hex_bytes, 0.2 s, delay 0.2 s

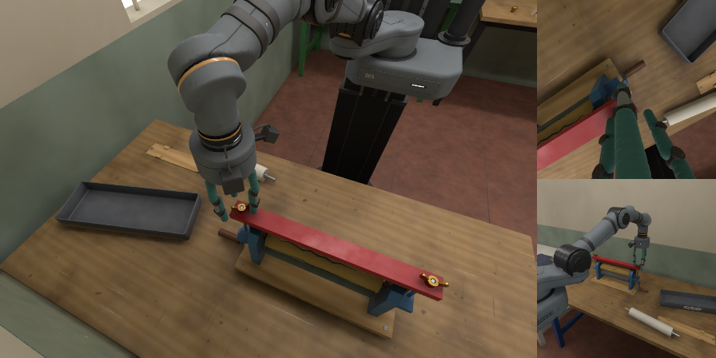R -79 464 283, -1 100 0, -97 -1 24, 56. Base. Camera 690, -2 80 60, 100 2 0

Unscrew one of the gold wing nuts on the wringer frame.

7E08F480080B8038C68F6800800800
